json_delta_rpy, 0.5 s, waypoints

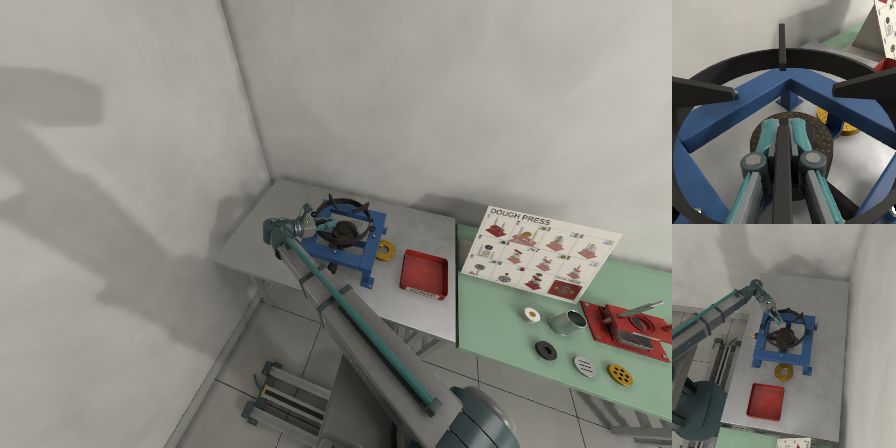R 564 398 182, 69 -67 -28, -70 -72 0, 7. Base. Camera 30 195 837, 62 21 -76, 33 -95 0

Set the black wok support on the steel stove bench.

{"arm": {"position": {"x": -37.0, "y": 198.5, "z": 22.8}, "rotation": {"roll": -1.5, "pitch": -0.9, "yaw": 15.5}, "grip": 0.00}}
